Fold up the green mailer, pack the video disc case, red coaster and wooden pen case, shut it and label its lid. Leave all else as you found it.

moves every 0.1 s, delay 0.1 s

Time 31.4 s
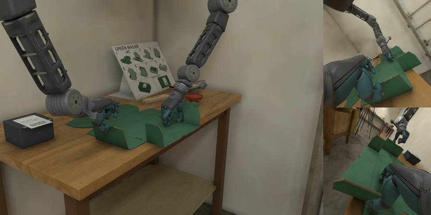C518 R509605533499600499430499428027t519519606i516577607m506544574r490540566e562487594 L459586482521587544463549421019t519475603i516425608m506456574r490460566e414472424

R498493504t499513497i502486496 L502493509498500501500t501503502
R489486509t499498501i500501501m500500501r500500501 L489492505494500504500t500503502
R477483514 L478492504490499506500t497503502
R463486522500501500500 L468496512485499509500t496502501
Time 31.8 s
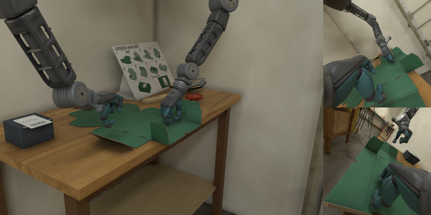C518 R507603535500600500430500428013t517527605i518567605m506544572r490540564e563486596 L460583486519589541462545420023t521479606i516425608m506456574r490460566e413470422

R454491527m500500501 L464503523482499511500
R454497528500501500500 L463513533481500512500t498500500
R462503524 L466522535483500510500
R476510515 L475531532490500504500
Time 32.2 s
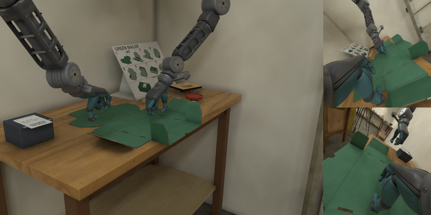C518 R491599545500600500429500429024t516520607i517574608m506544574r490540566e556489607 L446584493506598519458520412025t517481607i516425608m506456574r490460566e408466422

R487516509 L484537524497500499500
R496517502 L492536515501500497500
R499515500 L498532507502500497500
R500512500 L500525502501500498500
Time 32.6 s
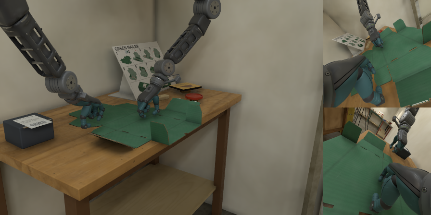C518 R484604549500600500429500429024t516520607i517574608m506544574r490540566e548492610 L438597503504599512458512410025t516481607i516425608m506456574r490460566e403476434

R500509500 L500518501
R501508500t500499500 L500512500
Ri499502501 L500508499
Ri499502502
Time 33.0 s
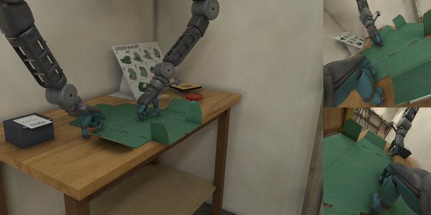C518 R484606549500600500429500429024t516520606i517573606m506544574r490540566e546493609 L438605504506599513458514410025t516481607i516425608m506456574r490460566e404482440

L500502499
Ri499503503
hold
L500502500t501501501
Ri499504503 L502502501
R502508500t501499501i499504504 L506502504501498499500
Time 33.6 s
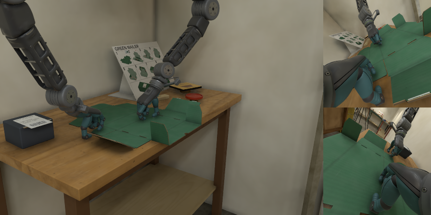C518 R484606549500600500429500429024t516519606i517573606m506544574r490540566e546493609 L438606504505599512458513410024t516480606i516425608m506456574r490460566e405482441

Ri499505504 L511501507501497499500
R502509501 L514501508501497499500t501501501
L512501508500498500500
R502510501i499506504 L509501508
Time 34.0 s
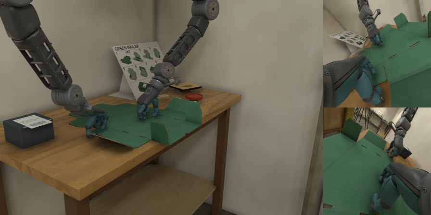C518 R484606549500600500429500429024t516519606i517573606m506544574r490540566e546493609 L441606507506599513461514409024t516480606i516425608m506456574r490460566e407483440

Ri498507504 L507501508
L505501507t502501501
Ri498507505 L505500507502500499500t502500501
Rt501499502i498508505 L506499507504499498500
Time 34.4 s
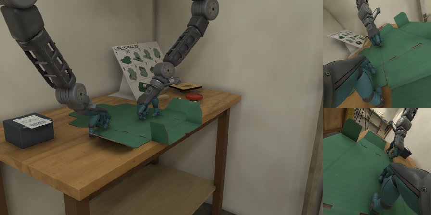C518 R484606548500600500429500429024t516519606i517573606m506544574r490540566e546493609 L443606508505599511461512409027t516483607i516425608m506456574r490460566e409484440

L506496507506499497500
Ri498509505 L506492506508499497500t502497500
L505488506510499496500t503496499
L506484507511499495500t503494498e496497498
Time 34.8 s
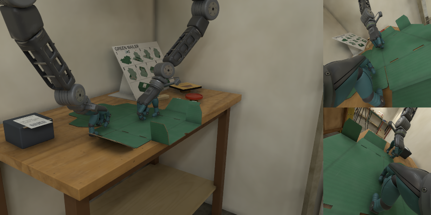C518 R484606548500600500429499429024t516519606i517573606m506544574r490540566e546493610 L443604509507598518462519410030t515485609i516425608m506456574r490460566e409484439

Ri498510506 L507481509512499494500t504493497
L509477511514498494500t504492496
Ri498511506 L512476515515498494500t504490496
L515476520514498494500t504490496
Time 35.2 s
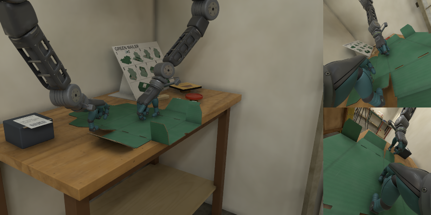C518 R484606548500600499429499429024t516519606i517572607m506544574r490540566e546493610 L444596510512594533465535413028t516484607i516425608m506456574r490460566e407482438

Ri497513506 L518479525512498494500
Rt501500502 L520484529510497496500t504495498
L518492529506496498500t504500501
Ri497514506 L515499528502495499500t503504502
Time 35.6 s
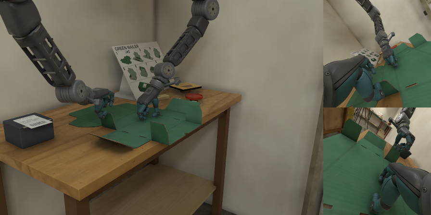C518 R484605548499600499429499429024t516520606i517573607m506544574r490540566e546493610 L449588519517587546469548418017t519473602i516425608m506456574r490460566e409481436

Rt502499502 L513507527499495500500t502506503
L511513526497494501500t500505503
Ri497514506 L509518522496494501500t499504502
L506522517495494502500t498504502
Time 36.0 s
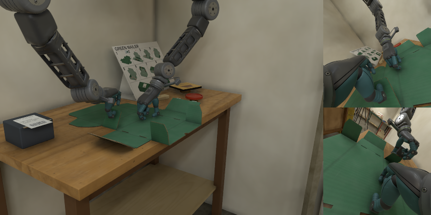C518 R484605549499600499429499429024t516520606i517573607m506544574r490540566e546493610 L454591530513588545475547415023t521479605i516425608m506456574r490460566e416488440

R501508500t503498502i497515505 L503523512495496502500t498503501
R501503500 L501522506495497501500t498502501
R501496502 L499515502496498501500t498501500
R500489506500500500500 L500506498
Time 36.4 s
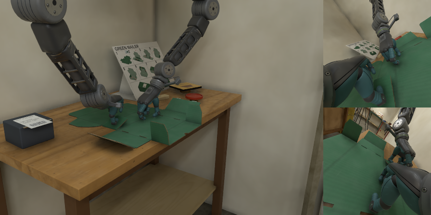C518 R484605549500600499430499429027t518519608i516578609m506544574r490540566e546493610 L456600535510591540480541411026t519482607i516425608m506456574r490460566e423493445

R499484517499500502500t499500499i499507502 L502495494498500501500
R498482531497499504500t498501499i501493498 L505484492498500501500t501500500
R500485545495498505500i502488496 L513478487495501501500
R503490555494497506500t499501499i502489496 L522478484491502502500
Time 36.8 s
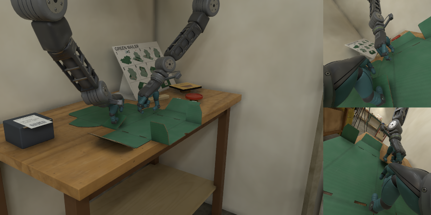C518 R484599557496600497430495428030t517519607i515583611m506544574r490540566e548489618 L457597532508593536479537409026t518482606i516425608m506456574r490460566e424492442

R509495558495498504500 L533485483486504504500t501499500
R516502553497499502500 L544495484481505506500
R517509540498500501500 L546503487480506506500t498499500
R514516525 L542509492481505506500
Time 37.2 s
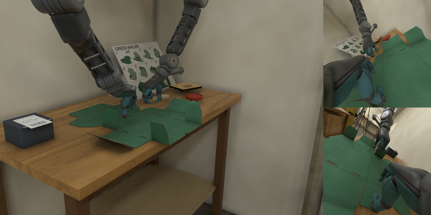C518 R487597579491599491433487427025t517520606i516575608m506544574r490540566e539478638 L471592525504599516472516405025t519481606i516425608m506456574r490460566e439487432

R506519512 L527509497487503505500
R502518503 L514506499493501502500
R500515499 L502502499
R499511499
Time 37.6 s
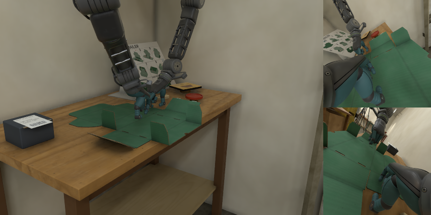C518 R490604583491599490432486428025t517520606i516575608m506544574r490540566e535479639 L481595522500600500468500405025t517481606i516425608m506456574r490460566e460487434

hold
R501504500t501499500
hold
Rt502497501
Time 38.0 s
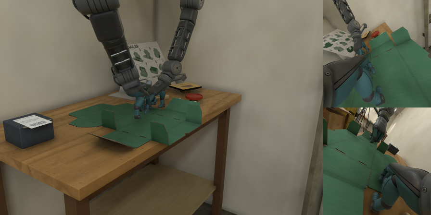C518 R490605583491599490432487427023t517521605i516575608m506544574r490540566e534481638 L481594523500600500468500405025t517481606i516425608m506456574r490460566e460487434

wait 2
Rt500497501 Lt500502504i500497505m500500504
Lt501509512i500487514m499499520r500502513
Lt501520517i502476516m498478542r499492537
Rt500497501 Lt500526512i504475509m498445544r497455553
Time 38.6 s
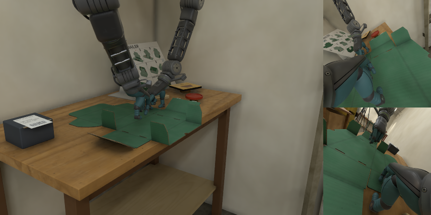C518 R490605583491599490432487427024t517520606i516575608m506544574r490540566e534481638 L481595523500600500468500405030t517484612i516420616m506457582r490461570e460487434

Lt500521504i505486502m499447527r498438539
Lt498510499i503494499m500463507
Rt500496501 Lt498504499m500483499r500478499
Lm500492499r500489498
